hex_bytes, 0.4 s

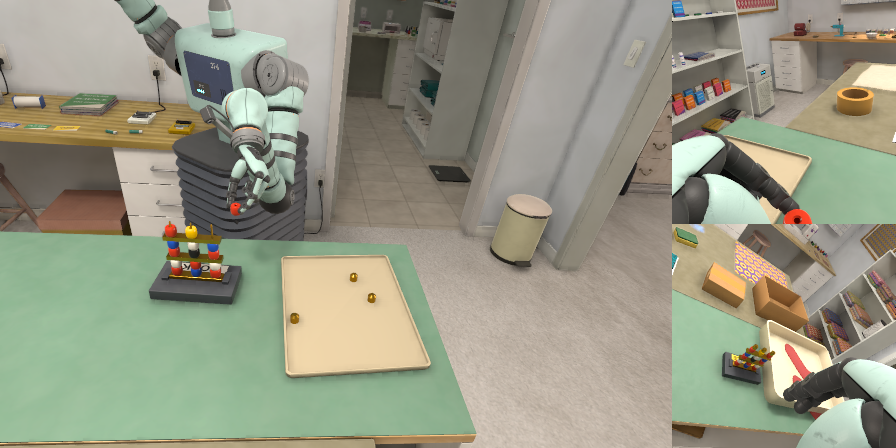R -503 62 917, 0 100 0, -56 0 -83, 81, tips 13 -10 103, 18 89 104, 3 90 105. L -148 367 623, -36 77 -53, -83 0 56, 7, tips 13 -26 104, 13 -53 106, 5 -37 54. Base. Camera 536, 5 53 85, 100 -9 0

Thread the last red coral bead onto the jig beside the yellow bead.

7FB80080080080080000080080080080080080080080080090086986F7D380284EFFF800800800800800800800800800800800800
